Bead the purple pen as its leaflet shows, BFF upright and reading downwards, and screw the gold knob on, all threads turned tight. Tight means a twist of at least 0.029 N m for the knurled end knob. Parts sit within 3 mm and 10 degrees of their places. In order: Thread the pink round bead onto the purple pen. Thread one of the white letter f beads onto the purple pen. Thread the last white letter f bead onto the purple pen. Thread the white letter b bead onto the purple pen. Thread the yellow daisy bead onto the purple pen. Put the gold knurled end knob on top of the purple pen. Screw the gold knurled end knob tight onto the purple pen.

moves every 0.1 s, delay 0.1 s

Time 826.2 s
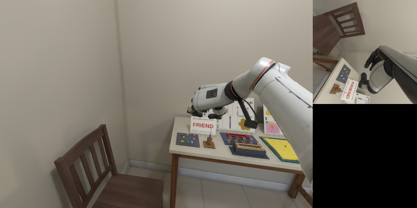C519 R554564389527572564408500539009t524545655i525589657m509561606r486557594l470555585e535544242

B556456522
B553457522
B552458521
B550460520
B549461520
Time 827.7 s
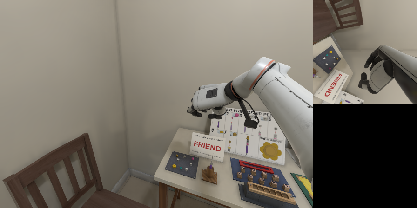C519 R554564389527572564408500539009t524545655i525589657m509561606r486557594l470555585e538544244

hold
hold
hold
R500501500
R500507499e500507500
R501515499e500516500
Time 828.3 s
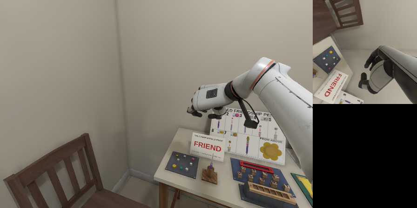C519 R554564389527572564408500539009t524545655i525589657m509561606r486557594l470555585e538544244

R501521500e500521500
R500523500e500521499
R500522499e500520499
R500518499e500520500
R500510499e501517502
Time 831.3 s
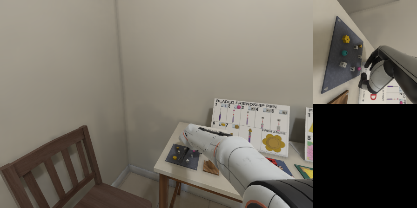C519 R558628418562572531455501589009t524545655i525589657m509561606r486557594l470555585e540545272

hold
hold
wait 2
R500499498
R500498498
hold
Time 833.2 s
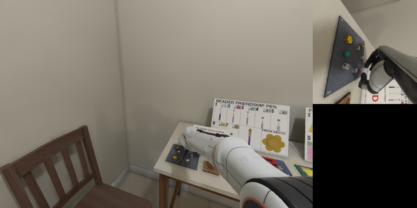C519 R557631418562572531455500589009t524545655i525589657m509561606r486557594l470555585e540546273

R500504499
R500503499
R500503500
R501503500
R501502499
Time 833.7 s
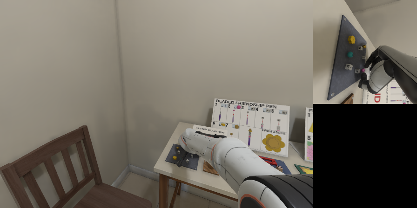C519 R557634419562572531455500589009t524545655i525589657m509561606r486557594l470555585e540546274

R500501499
R500501499
R500501499
R501501499
R501499499
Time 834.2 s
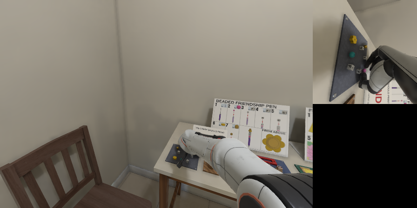C519 R557635419562572532455500589009t524545655i525589657m509561606r486557594l470555585e540546274

Rt501499500
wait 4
R500499499
Rt500502500i500497500
Rt500505500i500495500
hold
Ri501495500
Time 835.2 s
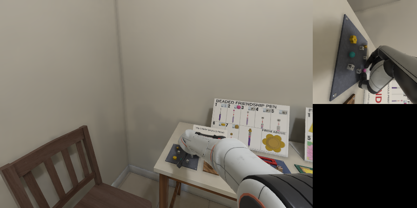C519 R557635419562572531455500589005t524548655i525586657m509561606r486557594l470555585e540546274

Rt500502500i501495500
Rt500502500i501495500
Rt500503500i500495500
Rt500500499i500499499
Rt500502498i500497498m500501497r500501498l501500498
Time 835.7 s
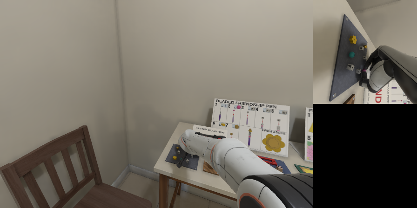C519 R557634419562572532455500589000t524550655i526581657m509561606r486557594l470555585e540546274

Rm500499495r500500496l501500496
Rt500501499i500498499m500500495r500500496
Rt500502500m500500495r500500496l501500496
Rr500501496l500501497
Rm500501497l500501497
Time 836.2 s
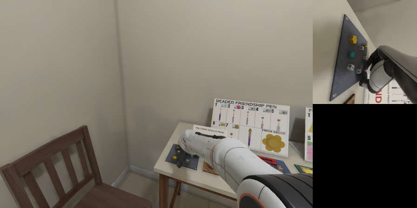C519 R557635419562572531455500589000t524550654i526580656m509562599r486557589l470556580e540546274

hold
hold
R500492499
R500482499500499500500
R500467499500498500500i500498499r500501499
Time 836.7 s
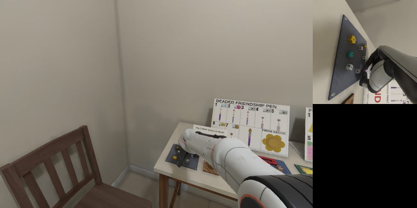C519 R557633418562572532454500589000t524551654i526580656m509563597r486558586l470557578e540546274

R502458497500497500500
R504458491500495501500t501502499m500500499
R507461484500492501500t501503499i501497499m500500498r499501499l500501499
R509465480500491500500i501496499m500500497r499501498l500501498
R510468478499491500500t500504499m500500496r499501497l500501497
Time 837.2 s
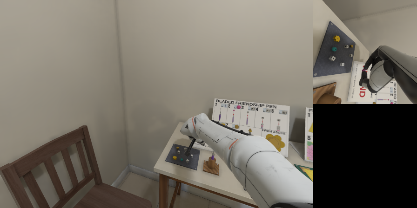C519 R559612414558572538445500584000t525551654i526580656m509563596r486559585l469557578e541544264

R511471478499490501500t500504498m500501496r500501496l501501497
R511473477499490501500t500505498i500496499m500501496l501501497
R511475477499489500500i500496498r500501497
R511477477499488500500t501505498r500502498l500501498
R512480476499487501500
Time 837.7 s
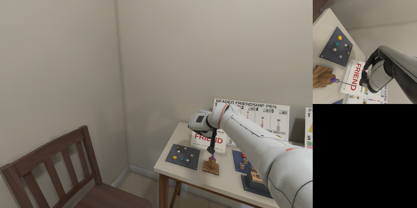C519 R564596403550571550429500571000t524551655i526579657m509564590r486560581l469559573e540543249

R512488476499485501500
R512498477498483500500
R511503480498483500500
R509505485499486501500
R507508490498489501500
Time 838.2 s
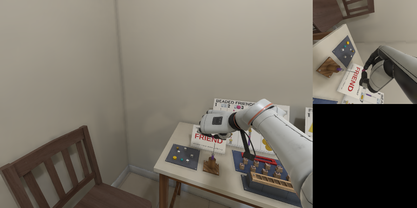C519 R568592392532571563411500546000t525551655i526579656m509564590r486561580l469560572e537544245

R504511493
R503511495498499500500
R501507497i500497499m500500499
Rt500503499i500498500m500500501r500499501l501499502
Rm500499504r500498503l501498503
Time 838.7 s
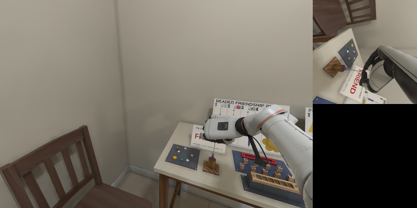C519 R569596389527572564408500539000t525551655i526579657m509564590r486561580l469560572e537544246

Rm500499505r500498504l501498504
Rm500499504r500499504
hold
R501501500
R502501501m500500502l501500501
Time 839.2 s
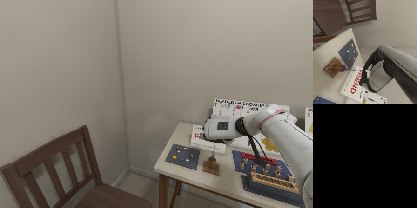C519 R569596389527572564408500539000t524551655i526580657m509562595r486559585l469557577e537544246

R503502501
hold
R500502499
R500502499
R500502500
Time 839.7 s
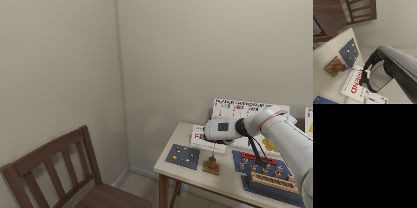C519 R570597390527572564408500539000t524551655i526580657m509562596r486559585l470557577e538544247

R500502500
R500502499
hold
hold
R500500500
R500504500
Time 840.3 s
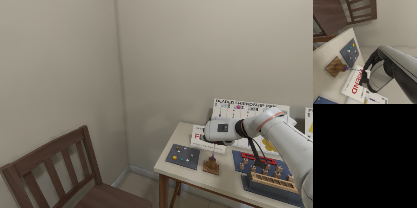C519 R570598390528572564408500539000t524551655i526580657m509562596r486559585l470557577e538544247

R500510500
R500515499
R500519499
R501521500
R500521500t500502499i500498499
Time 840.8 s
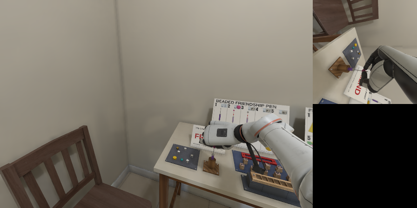C519 R570606390528572564408501539000t524551655i526580657m509562596r486559585l470557577e538543248

R500516499t500501500i500499500
R500511499t500499500i500501500
R501505499t500498500
R500502499t500498500i500502500
Rt500497500i499503500
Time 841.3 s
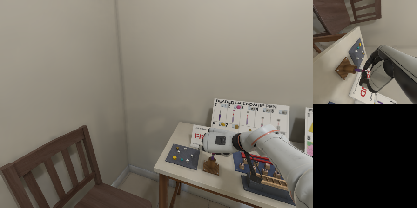C519 R570613390528572564408501539000t524550655i526581658m509562596r486559585l470557577e538543249

Rt500496500i499506500m500500501r500500501l500500501
Rt500498500i499505499m500500503r500500503l500498503
Ri500503499m500501505l501498504
R500499499r500500503l501498504
R498496495m499500503r499500503
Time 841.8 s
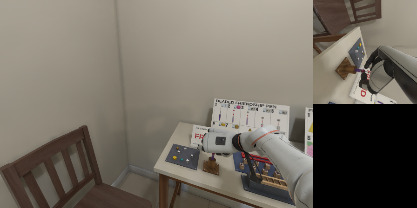C519 R570613389528572564408501539007t524546655i525587657m509562600r486559588l470555581e538543248

R495491489500501500500t500499500i500501500m499500503r499500503l500500502
R490486484500503500500l500500502
R485484482500505500500m500500503r500499502l500501502
R484490490500511500500
R487496501499516500500
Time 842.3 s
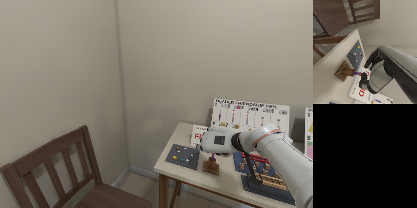C519 R565607383532572562411500545008t524546655i525588657m509562604r486558592l470555584e534545237

R488499506500517500500m500500501r500499502
R489498506501514500500
R490499505501512500500
R492499505500511500500
R492499505501510500500
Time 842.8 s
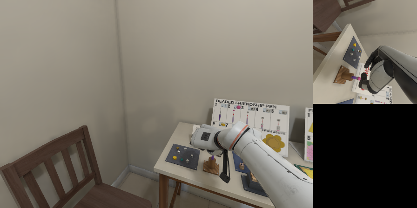C519 R561607385547572551426501567009t524545655i525589657m509562605r486557594l469556585e536546232

R491500505501510500500
R492501505500510500500
R493501506500511500500
R493502506501511500500
R493502507501510500500
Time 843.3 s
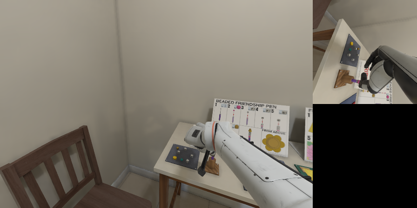C519 R557607387556572540441501581009t524545655i525589657m509562605r486557594l469556585e540545234

R494502507501510500500
R493505510500513500500
R493509514500516499500
R494511517500518499500
R495517521501520499500
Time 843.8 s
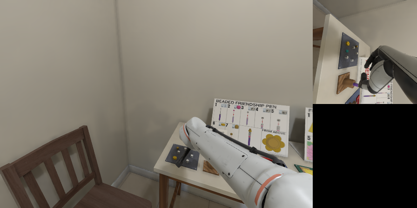C519 R553611393565572523465501594009t524545655i525589657m509562605r486557594l469556585e542543249

R497526528501523499500
R500529528500524499500
R501526523500521499500
R501522516501515499500
R501518509501507499500
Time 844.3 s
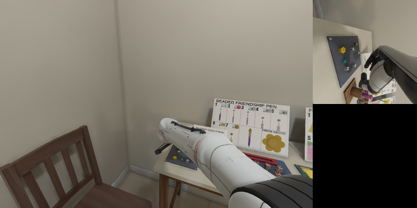C519 R552624405569572496506500600009t524545655i525589657m509562605r486557594l469556585e534547278

R501512503
hold
R501501499
R501499499500500500500
hold
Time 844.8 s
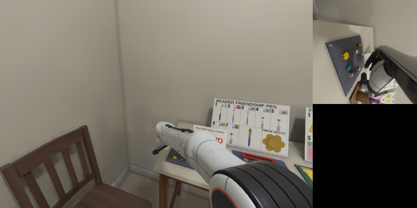C519 R552628406569572493510500600009t524545655i525589657m509562605r486557594l469556585e534548281

hold
R500505500
R500511501
R500513501
R500512500t500503499i500497499
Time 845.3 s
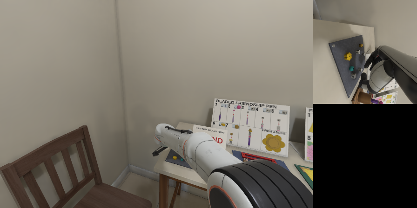C519 R552631407569572493510500600009t524545655i525589657m509562605r486557594l469556585e533549282

R500508499t500505500i500494500
R500503499
Rt500503500i500495500
Rt500503500i501494500
hold
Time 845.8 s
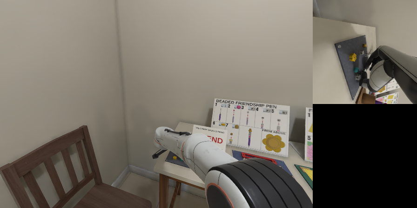C519 R552635407569572493510500600000t524551655i525582657m509562605r486557594l469556585e533549283

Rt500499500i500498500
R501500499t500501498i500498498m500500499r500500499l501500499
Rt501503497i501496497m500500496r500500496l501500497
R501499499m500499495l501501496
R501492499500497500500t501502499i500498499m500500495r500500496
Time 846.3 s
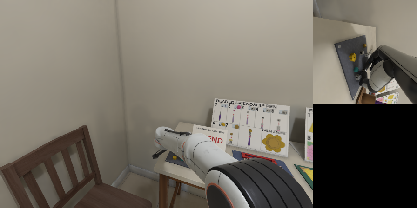C519 R552635407569572493510500600000t524551654i526580656m509562603r486557592l470556583e533549283

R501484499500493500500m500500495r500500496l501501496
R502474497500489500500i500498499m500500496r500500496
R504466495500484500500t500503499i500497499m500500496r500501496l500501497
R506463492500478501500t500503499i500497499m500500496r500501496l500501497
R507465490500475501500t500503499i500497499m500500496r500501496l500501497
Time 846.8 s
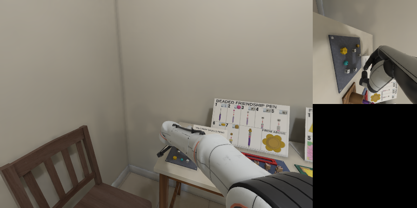C519 R553622407570571508488501599000t525553653i526578655m509562596r486557586l470557577e536546273

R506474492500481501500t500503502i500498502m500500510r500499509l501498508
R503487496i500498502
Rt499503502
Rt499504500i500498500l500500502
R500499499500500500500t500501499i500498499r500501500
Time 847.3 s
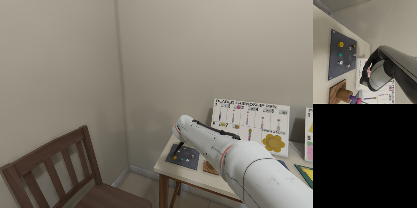C519 R554614405566572523467501594000t524557655i526576657m509562604r486557594l470556585e540544259

R500504500500501500500t500499499i500500499
R499510501500504500500t500493500i499506499
R498520502500507500500t500490500i499511499
R497528503501509500500t500490500i498512500
R498528503501508500500
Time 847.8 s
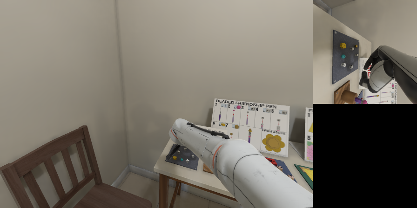C519 R554620406567572518474501597002t524549655i526583656m509562605r486557594l470556585e539544263

R498520502500506500500
R499510501500503500500i500501500
hold
hold
hold
R501499499500502500500t500501500i500499500
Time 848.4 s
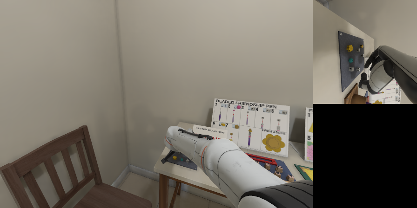C519 R553628406568572513481500598009t524545654i525589657m509562605r486557594l470556585e538545270

R501499500500505500500
R501500501500509500500
R501501500500512500500i500499500
R501500500500510500500
R501499500500506500500
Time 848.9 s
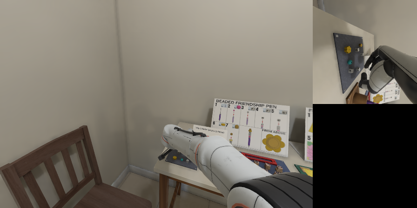C519 R553628406569572503496500600008t524546654i525588657m509562605r486557594l470556585e536546275

R501500499500503499500
hold
hold
R500499500
R500500500
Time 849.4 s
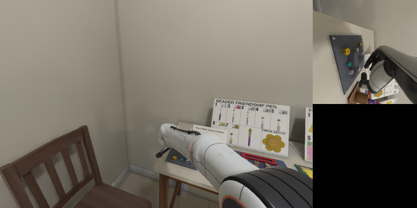C519 R554628406570572500500500600007t524546654i525588657m509562605r486557594l470556585e535547277

R500505500
R500510500
R500512501
R500511500t500502500i500497500
R500507499t500504500i500495500
